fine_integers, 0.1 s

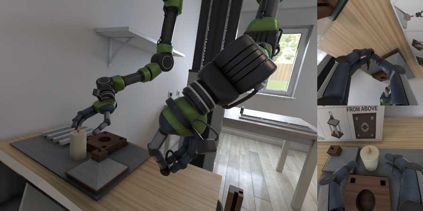R 555 -284 98, 81 9 -57, 12 -99 1, 66, tips 0 -42 145, 12 41 147, -12 41 147. L 621 57 129, -17 -23 -96, 69 -72 4, 5, tips 0 10 145, 12 -12 148, -12 -11 147. Base. Camera 907 157 314, -88 -42 -20, -45 89 11
55496,-28358,9846,-27409,-1739,-14250,6597,0,-4195,14537,1152,4112,14652,-1151,4112,14652,62095,5725,12927,27575,11041,-3726,465,0,1046,14511,1152,-1201,14794,-1151,-1057,14739,0,0,0

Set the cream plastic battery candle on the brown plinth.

57754,-28112,7842,-27464,-1680,-14344,6633,0,-4222,14538,1151,4202,14657,-1151,4202,14657,62121,5730,12928,27576,11042,-3739,0,0,-1952,12618,1151,1502,13295,-1152,1545,13340,3,-8,2
